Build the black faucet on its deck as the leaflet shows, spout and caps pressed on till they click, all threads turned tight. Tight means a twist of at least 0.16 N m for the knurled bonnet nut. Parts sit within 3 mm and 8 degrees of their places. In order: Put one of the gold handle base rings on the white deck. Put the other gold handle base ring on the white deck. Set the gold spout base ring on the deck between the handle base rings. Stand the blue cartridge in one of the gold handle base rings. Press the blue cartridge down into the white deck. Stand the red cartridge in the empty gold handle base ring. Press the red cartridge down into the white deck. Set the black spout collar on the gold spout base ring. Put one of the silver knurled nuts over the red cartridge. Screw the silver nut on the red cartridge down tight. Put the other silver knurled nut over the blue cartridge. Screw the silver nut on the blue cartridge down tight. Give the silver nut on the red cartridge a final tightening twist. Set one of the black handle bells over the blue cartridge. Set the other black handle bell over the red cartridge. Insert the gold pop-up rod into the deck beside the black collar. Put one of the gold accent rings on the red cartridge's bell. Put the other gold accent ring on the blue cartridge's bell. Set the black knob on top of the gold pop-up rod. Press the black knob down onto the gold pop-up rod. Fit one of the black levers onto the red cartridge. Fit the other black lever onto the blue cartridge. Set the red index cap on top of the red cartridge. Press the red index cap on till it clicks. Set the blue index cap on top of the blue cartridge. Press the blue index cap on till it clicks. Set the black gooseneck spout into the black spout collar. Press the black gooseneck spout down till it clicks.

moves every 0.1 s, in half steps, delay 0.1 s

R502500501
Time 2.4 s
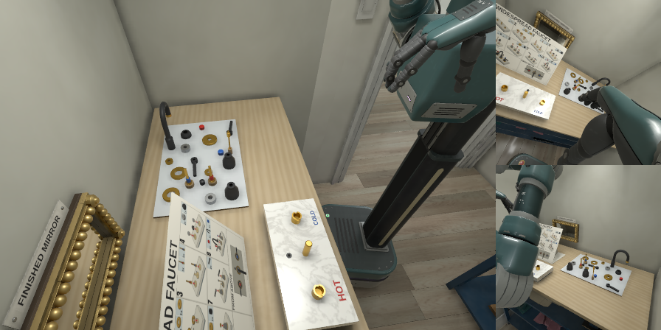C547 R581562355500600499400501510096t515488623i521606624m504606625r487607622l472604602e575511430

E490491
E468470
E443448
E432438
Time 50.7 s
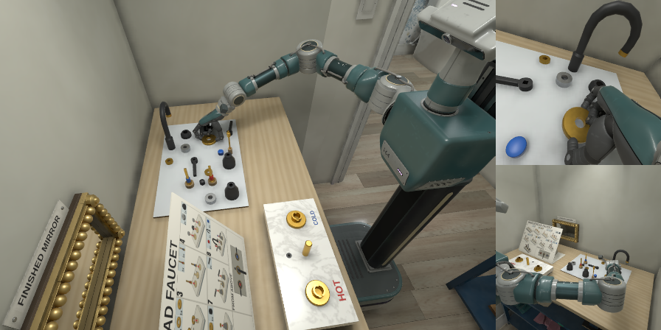C547 R457677449494595470401499516035t516513611i515582612m506544573r490540566l478539559e559610489

Rt500504499i501494498m500500497r500500497
Rm500500497r500500497l501501498
hold
Rm500500497r500500497l500501498
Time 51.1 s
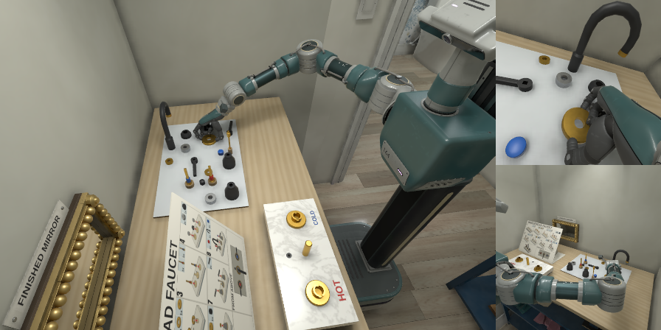C547 R457677449495595470401499516034t516513610i516581612m506544569r490540561l479540555e559610489

Rt499506500i501493499m500500497l500500498
Rt499510499i501489498m500500497r500501498l500501498
R505500497t500514498i502485496m500500497r500501498l500501498
R505490497500498500500m500501498
R503474497t500514498m500501498r499501498l500501498
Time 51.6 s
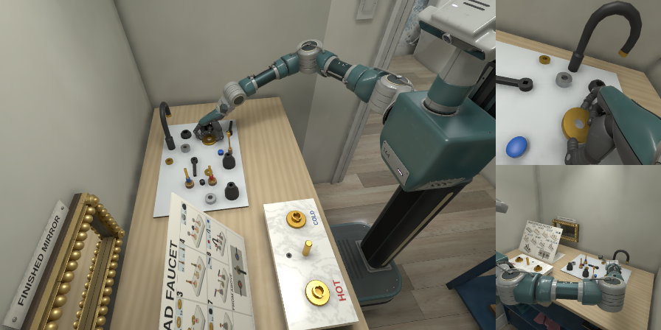C547 R457677449495595470401500516033t515514610i516580611m506544565r490541559l479541553e559610489

R505448495500496500500t500513498i501488498
R507420489500496502500i501488497
R516400477500494500500t501513497m500500499r500501499
R523398462502494500500e509470504
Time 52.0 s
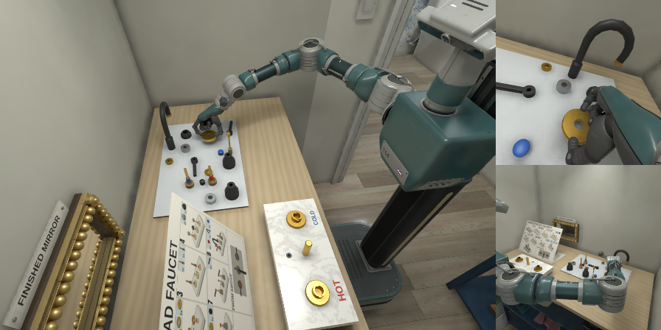C547 R458668448495595469401499514032t515515611i515579611m506545564r490542557l478542551e561608490

R531404446502492500500e506468501
R540418433500492500500
R547434421500492500500
R551448413500494500500
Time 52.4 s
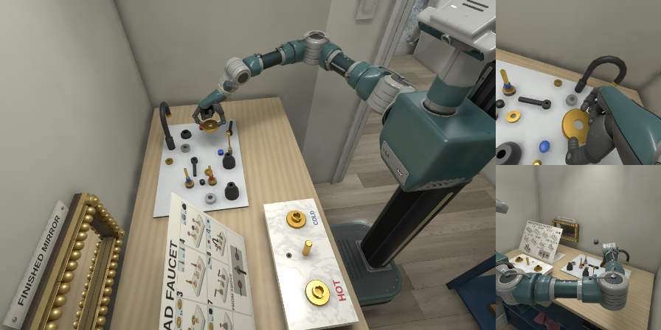C547 R464649438497595469400499509032t515515611i515579611m506545563r490543556l478542551e562602491

R555464406500494498500
R556474402500492500500e486482489
R558484401500492500500
R558488401500494500500
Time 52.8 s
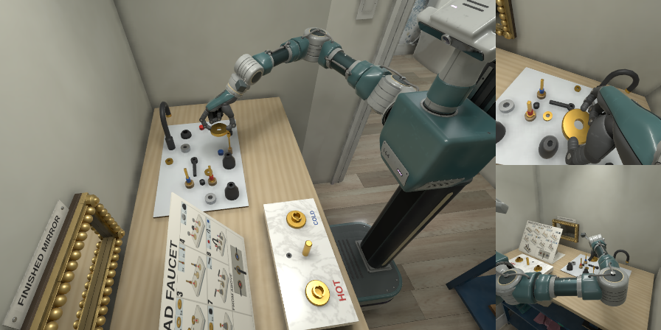C547 R474641419498595469400499504032t515515611i515579611m506545563r490543556l478542551e561599489

R558492401500494498500
R558492401500492500500e468484472
R560494401500492500500e467476467
R560492403500492500500
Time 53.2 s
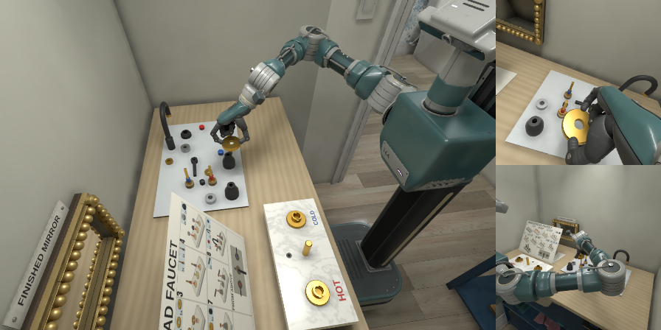C547 R486639399500595469400499499032t515515611i515579611m506545563r490543556l478542551e555596484

R558492401500492500500
R558492401500492500500
R558494401500494498500e454474442
R558492403500494500500e454472432
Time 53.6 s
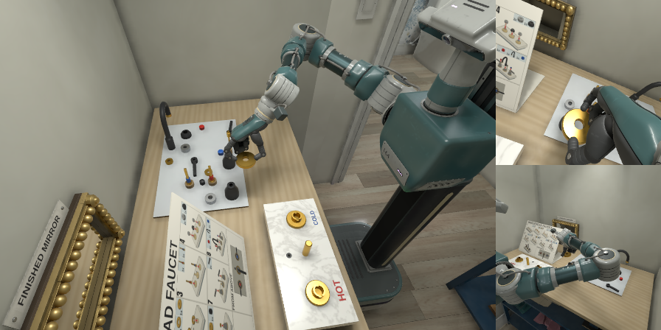C547 R497638379501595470400499494032t515515611i515579611m506545563r490543556l478542551e546591475

R558492401500492500500e456474426
R558492401498492500500e459476421
R558492401500492500500
R558492401500492500500
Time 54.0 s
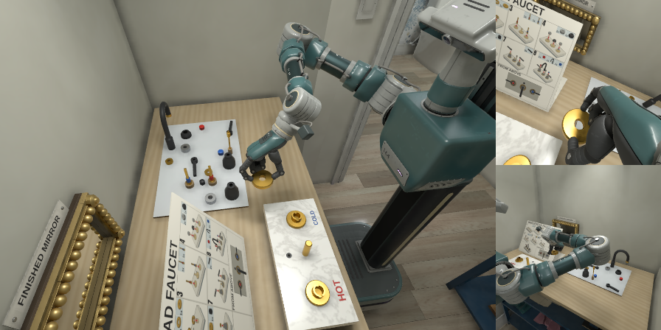C547 R509636359503595469401500489032t515515611i515579611m506545563r490543556l478542551e537585459

R558496401500494500500
R558500403500494500500e474482399
R557504405500494500500e481484399
R553508414500494500500e488490405
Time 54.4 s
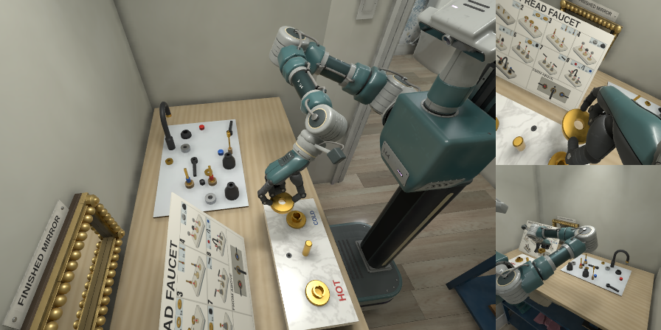C547 R520636339505595470401500484032t515515611i515579611m506545563r490543556l478542551e530581439

R540516435500494500500
R524520458
R513514480
hold
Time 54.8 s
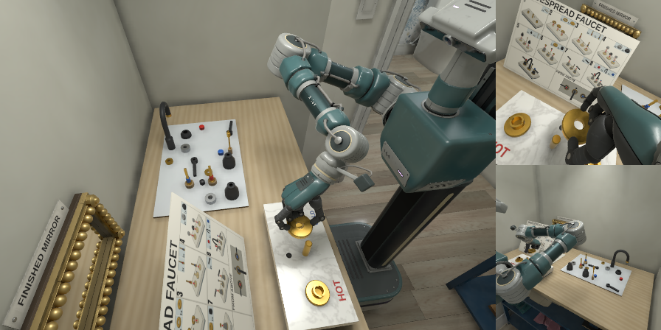C547 R529638325506595470402500481032t515515611i515579611m506545563r490543556l478542551e528581423

hold
hold
hold
hold
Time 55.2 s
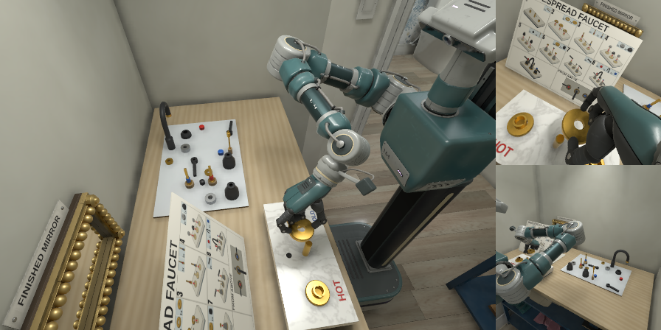C547 R529639324506595470402500481032t515515611i515579611m506545563r490543556l478542551e528581422

R500500500
R500502500
hold
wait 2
R514510493498500500500
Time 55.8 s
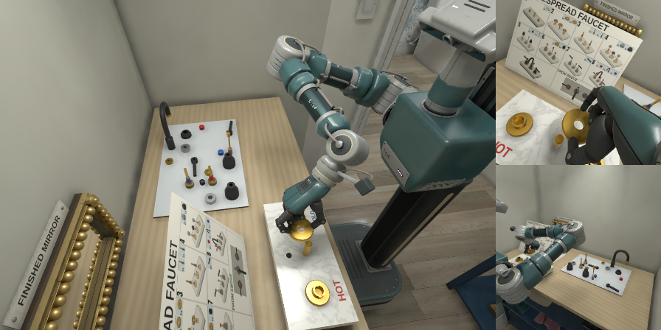C547 R529640325506595470402500481032t515515611i515579611m506545563r490543556l478542551e528581422

R524522487494500499500
R531532483494500499500
R531534483494500499500
R524534487495500497500
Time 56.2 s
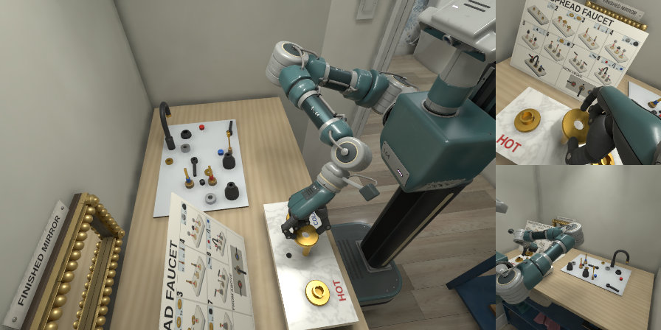C547 R533644322507594467402500481032t515515611i515579611m506545563r490543556l478542551e527584420

R514532495e496518493
R504524499
R502516499
R502508499
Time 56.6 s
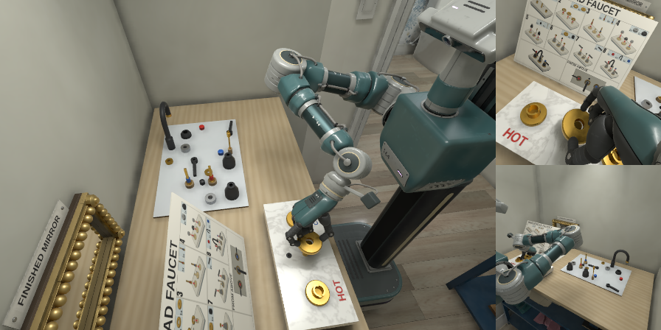C547 R535650321508593465402501481032t515515611i515579611m506545563r490543556l478542551e526587417

hold
hold
R502514500492500500500
R502528500484500498500
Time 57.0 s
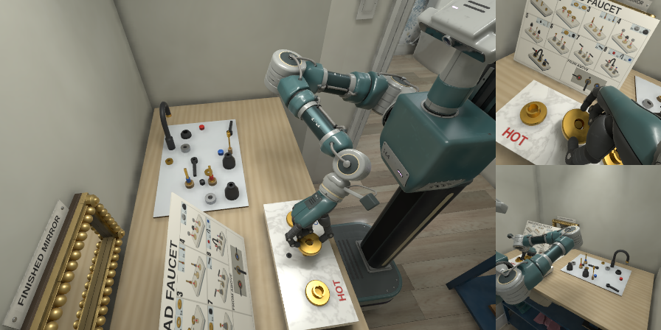C547 R535651321508593465402501481032t515515611i515579611m506545563r490543556l478542551e526588417

R501538502484500498500
R502538500
R504538499
R504538499500500500500e497522495
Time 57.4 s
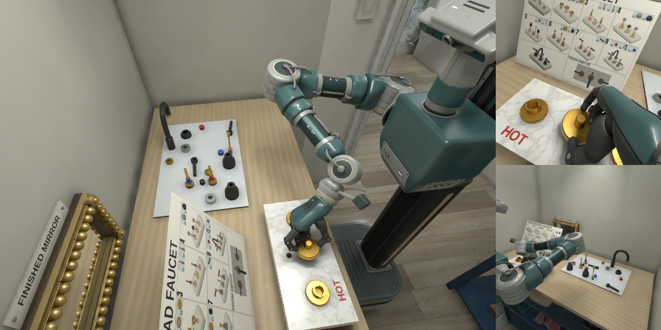C547 R535659321509590457402500481032t516515611i515579611m506545563r490543556l478542551e524596420

R502532499e496518499
R502524499e496516501
R502512499e498510500
Re500504500
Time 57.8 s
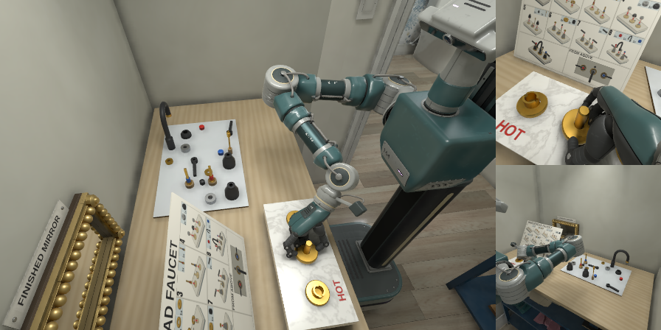C547 R535665321509590457402500480032t515515611i515579611m506545563r490543556l478542551e523600419

hold
hold
R502500499t500510498i502490498
Rt500503499i501497499
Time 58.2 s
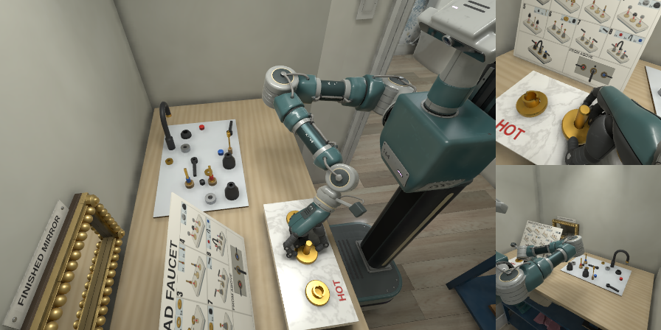C547 R535665321509590457402500481032t515515611i515579611m506545563r490543556l478542551e523601419

Rt500499501i500500501
Rt500498503i499501503
Ri499502504
Rt499498504i499502504
R502502500t500499503i500501503
Rt500499502
R502500499
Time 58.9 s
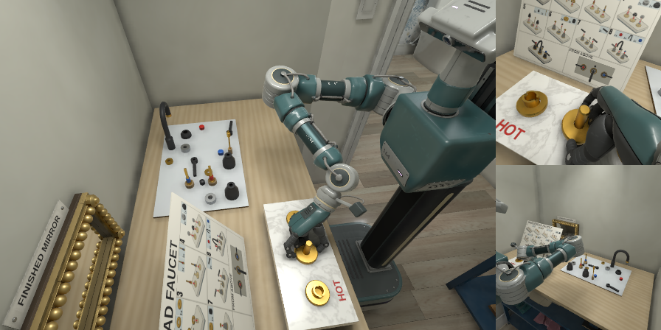C547 R535665321509590457402500481037t515512615i515582616m506545563r490543556l478542551e523601419

R502496499t499500500
R502492499
R502488499t500499500
R502484499t501500500
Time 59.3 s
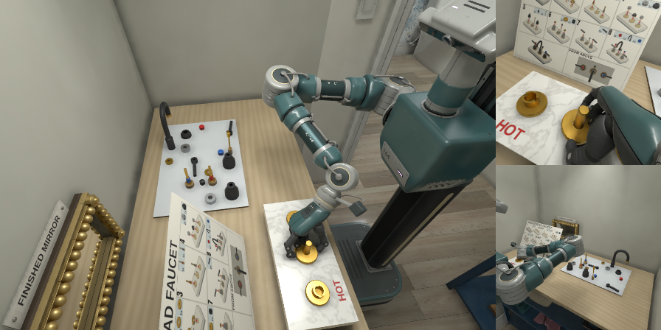C547 R535664321509590457402500481037t515512616i515582617m506545563r490543556l478542551e523600419

R502478499t501499500i500501500m500499504r500499502l500499503
R502474499i500502499m500498507r500498506e503476503
R500466498t500498499m500499509l501498506
R502464499t500498500
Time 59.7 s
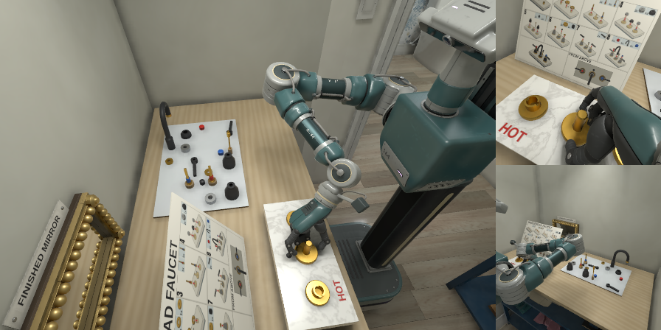C547 R535660321509590457402500481037t515511616i515583617m506543566r490541559l478541553e524598420

R502474499m500501504r500500502l500500503
R502490499r500500502l500500502
Rm500500502r500500502l500500502
Rr500500502
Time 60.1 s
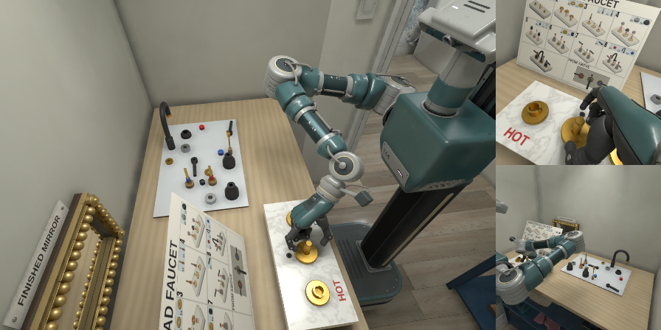C547 R535655321509590457402500481039t515509616i515584616m506544573r490541563l478540557e524594420

Rr500500502
Rt500498502i501504503m500500504
Rt502492506i503511507m499505522
Rt502485508i504514509m498523542
Rt498483505i506514505m499554544
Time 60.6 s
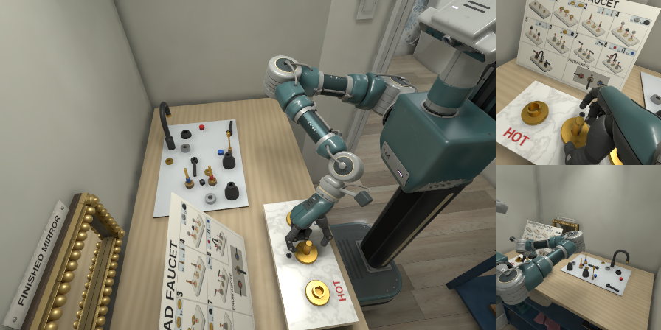C547 R535655321509590457402500481045t516506618i516589620m506543581r490541566l479540559e524594420

Rt501488502i506507502m500556529l500499501
Rt499493499i504506499m502540511
Ri502503499m502518500
hold
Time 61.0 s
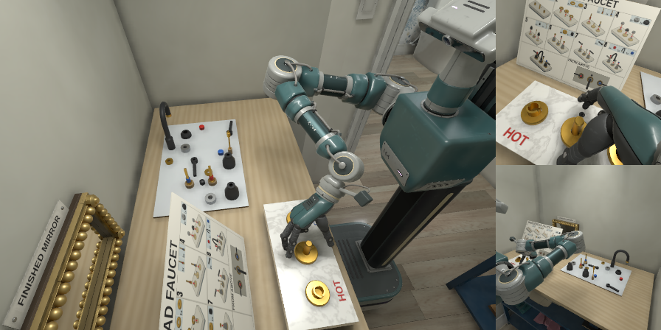C547 R535655321509590457402500481096t517489623i523604625m505599626r490540566l478539560e524594420

R500496502t499502501i500496501m500497500
R489486510502500500500t499508502i500490501m500489500
R475476521504498501500t499513502i500485501m500489500
R448472539508498502500t500513501i500488500m500489500
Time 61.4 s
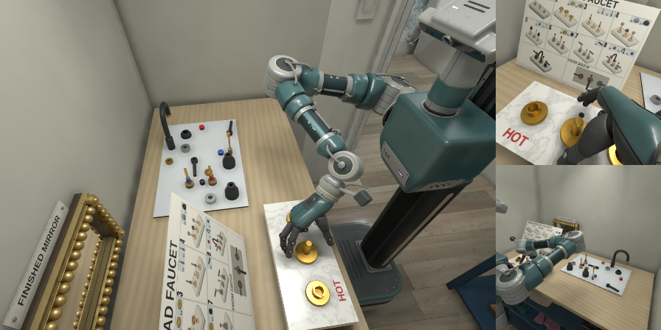C547 R535654322509590457402500480095t515490624i523601625m506600626r490540566l478539560e525593421

R427476555512498503500i500489500m500488500e514472571
R415480564512498503500i500489500m500488500e519474578
R412486568514498503500t500503498i500489500m500488500
R410490569514498503500t500508499i500489500m500488500
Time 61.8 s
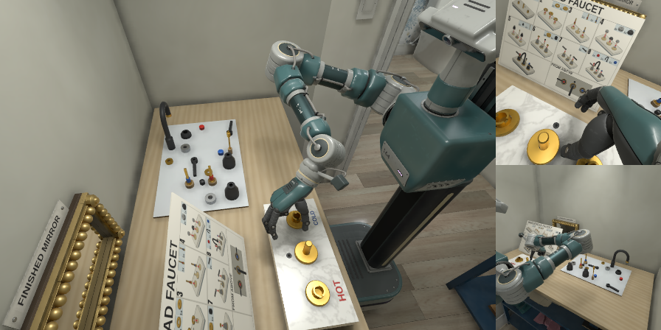C547 R521649332508593463402500479066t515503625i523584626m506585626r490540566l478539560e527588435

R410490569513498505500t500510500i500488500m500487500
R410492569513498505500t500512500i500488500m500488500e520494556
R410492567514498503500t500511500i500494500m500494500e518494545
R410494567514498503500t500511500i500496500m500496500e516498539
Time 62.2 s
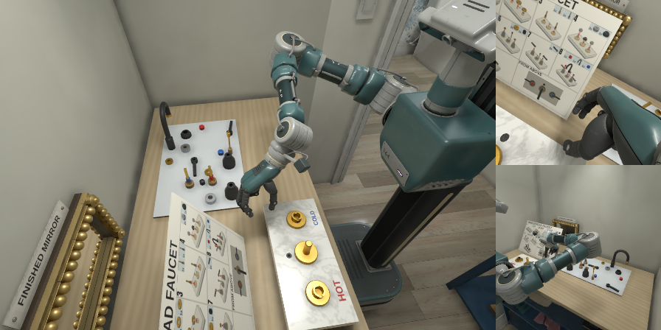C547 R502647347506596472403500477041t515513625i523569626m506569626r490540566l478539560e531587448

R410494567511496505500t500511500e513504532
R410494567513496505500t500505499i500495499m500495498l501500499
R410492567513498505500t502521493i499488496m499488495r500500498l501501498
R412492568513498505500t499502500i500501500m500501500r500499500l501500500
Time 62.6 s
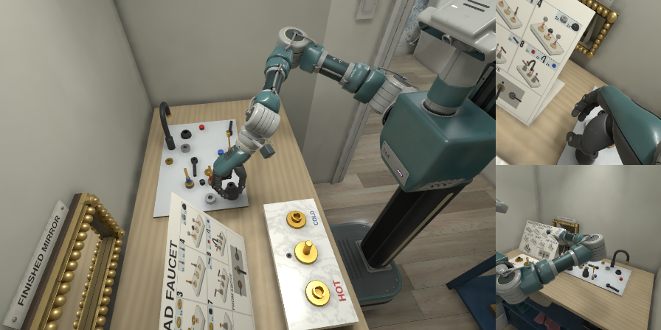C547 R483647362504598481403499475024t516526624i523565625m506565625r490540566l478539560e534587454

R412494568513498505500t500511497i500497499m500497499r500500499l500500499
R410496569513498505500t499492503i501507502m501507503r500500501l500500501e498506500
R410500567513498505500
R413504564511498505500
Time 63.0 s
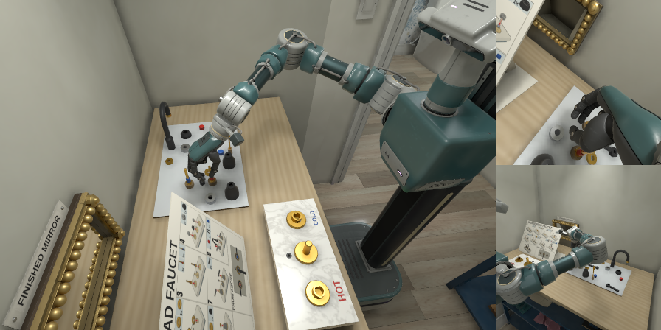C547 R464646377502599490404499474011t516535622i523561624m506561624r490540565l479539559e534589456

R420510559512498503500
R440516545509498504500
R465520529507498504500
R485512511
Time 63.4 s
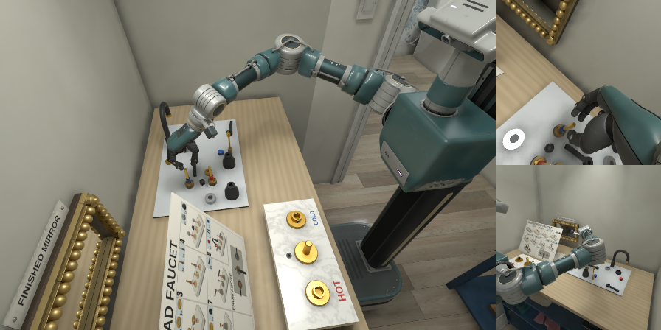C547 R448648390500600497404500472022t515528624i524565625m507565626r490540566l479539560e532592454

R497504503
hold
hold
hold
hold
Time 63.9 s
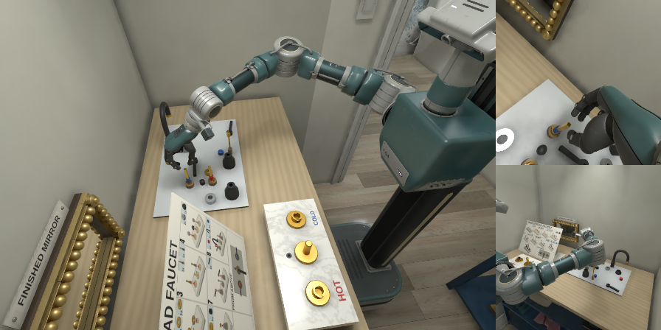C547 R445650392499600499404499472022t515528624i524565625m507565626r490540566l479539560e532594453

R503498497
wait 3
R503512497
R501526496
R501538496e494512492
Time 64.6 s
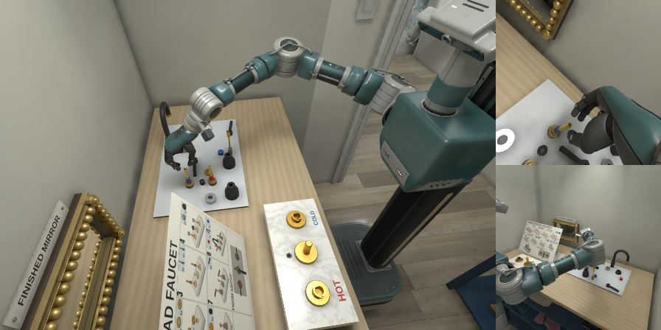C547 R445651391499600499404499472022t515528624i524565625m507565626r490540566l479539560e532594453

R501540496
R503542497
R502542499
R502540499
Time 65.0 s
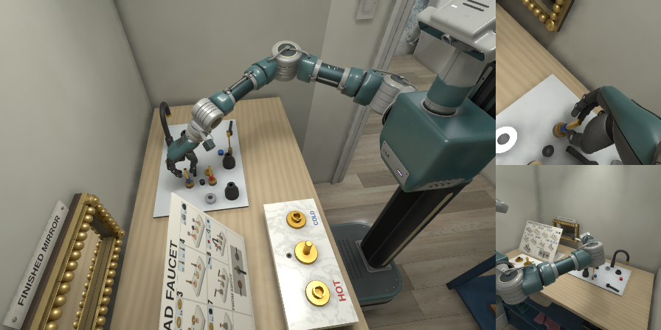C547 R445660391499600499404499472022t515528624i524565625m507565626r490540566l479539560e531597452

R502536499
R502528499
R502520499
R502510499
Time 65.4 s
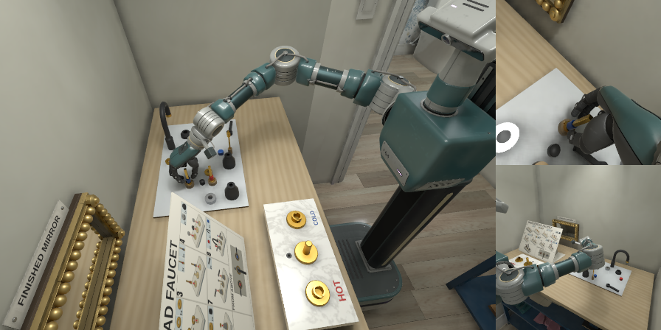C547 R445667391499600499404499472022t515528624i524565625m507565626r490540566l479539560e530601452

hold
hold
Rt500503500i500497500m500496500
Rt500505500i500495500m500494500
Rt500505500i500495500m500494499
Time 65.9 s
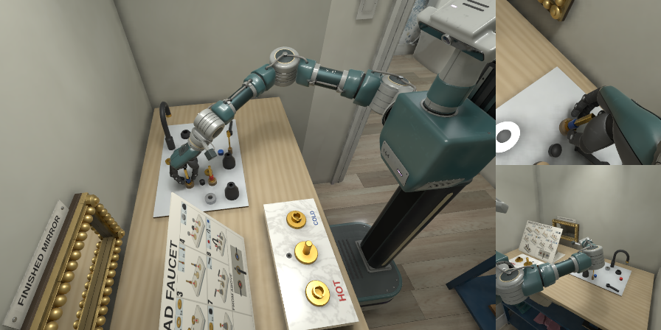C547 R445668391499600499404499472020t515529624i524564625m507563626r490540566l479539560e530601452

Rt500504500i500495500m500494499
Rt500504500i500495500m500494500
Rt500499500i500495500
Ri500499500m500495500
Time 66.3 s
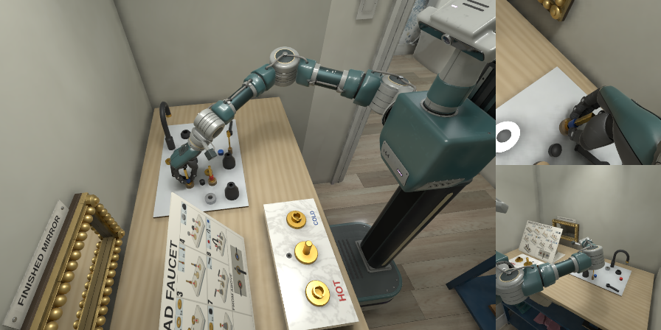C547 R445668391499600499404499472009t515533625i524558626m507556625r490540566l479539560e530601452

Rt500503499i499498499m500499499
Rt501510498i499497499m500499499r500500499l500500499
Rr500500497l500500497
Rt500507498
